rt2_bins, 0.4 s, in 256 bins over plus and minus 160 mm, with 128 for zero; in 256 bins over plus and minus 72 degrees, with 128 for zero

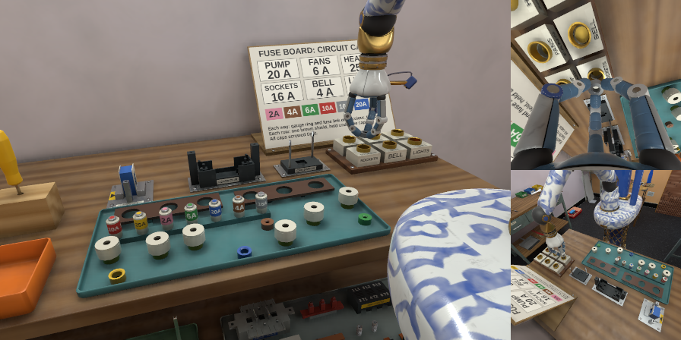R 591 -60 95, 0 0 -100, -66 75 1, 18, tips 0 -17 146, 15 9 146, -15 8 146. Base. Camera -110 384 371, 88 -21 -43, -24 -97 -4

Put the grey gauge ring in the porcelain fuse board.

0 128 129 116 128 128 128 249 128 128 128 128 128 128 128 128 128 128 128 128
